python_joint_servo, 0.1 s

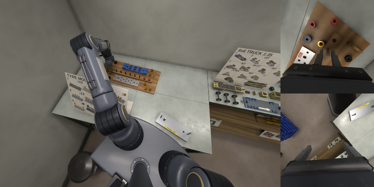R joints -16 -3 -39 97 -21 78 -4, 331 -429 1158, 1 0 -100, 29 96 0, 110. L joints 52 53 6 61 -23 53 -82, 424 622 839, -1 0 -100, 71 71 -1, 27. Torso joints 579. Base. Head 35 61. Camera 26 38 1574, 39 27 -88, 57 -82 0
right.servo_j([-0.276, -0.054, -0.687, 1.688, -0.361, 1.356, -0.062])
right.gripper.move(0.110)
left.servo_j([0.907, 0.919, 0.108, 1.066, -0.399, 0.931, -1.434])
left.gripper.move(0.027)
torso.move(0.579)
base.move(0.000, 0.000, 0.000)
head.move(0.603, 1.073)

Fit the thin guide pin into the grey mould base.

left.gripper.move(0.003)
head.move(0.601, 1.071)
